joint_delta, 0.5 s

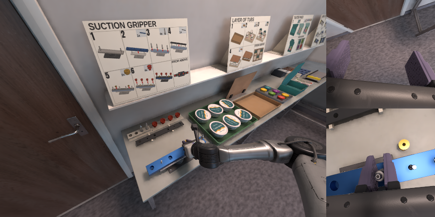R joints 61 66 -80 136 -156 74 79, 468 -274 108, 73 -2 -69, -3 -100 0, 13. L joints 66 122 -41 137 -73 63 0, 293 457 370, 62 -4 -79, -34 -91 -22, 94. Torso joints 333. Base. Head -24 42. Camera 237 -34 640, 68 -30 -67, -41 -91 0

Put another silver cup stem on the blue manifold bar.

R490498497494487494503487 B500500500 E500500
